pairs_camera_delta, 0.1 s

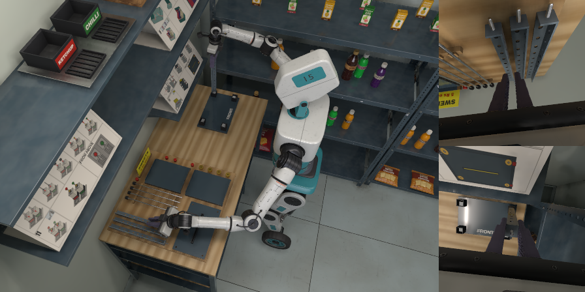R -38 -476 2038, -8 52 85, 29 -80 52, 24. L -340 375 1740, -73 16 67, -31 79 -52, 14. Base. Camera 1727, -1 -55 -83

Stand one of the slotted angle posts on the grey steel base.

R: position x=-1 y=+2 z=+3 rotation rx=+0.0 ry=+0.4 rz=-0.3 grip=+16 | L: position x=+1 y=-1 z=+0 rotation rx=-5.3 ry=+2.0 rz=+5.9
